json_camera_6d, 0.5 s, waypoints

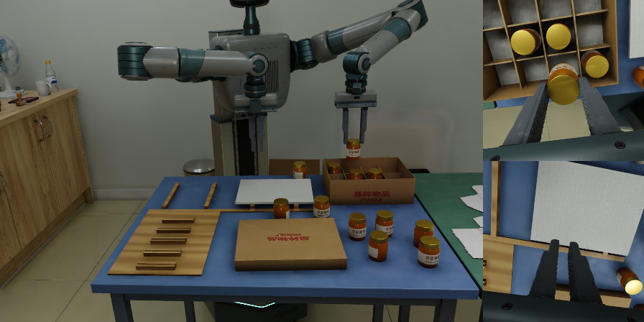R 50 -44 1318, 5 94 35, 100 -2 -8, 14. L 384 -72 1416, 6 94 35, -100 3 9, 43. Base. Camera 603, -5 -94 -35
{"right": {"position": [0.050, -0.044, 1.318], "rotation": [0.067, -0.351, 0.934, 0.997, -0.021, -0.080], "gripper": 0.014}, "left": {"position": [0.384, -0.072, 1.416], "rotation": [-0.072, 0.353, -0.933, -0.996, 0.026, 0.087], "gripper": 0.043}, "base": [0.000, 0.000, 0.000]}

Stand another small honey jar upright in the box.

{"right": {"position": [0.050, -0.044, 1.317], "rotation": [0.067, -0.351, 0.934, 0.997, -0.022, -0.080], "gripper": 0.014}, "left": {"position": [0.385, -0.047, 1.426], "rotation": [-0.072, 0.355, -0.932, -0.996, 0.027, 0.087], "gripper": 0.030}, "base": [0.000, 0.000, 0.000]}
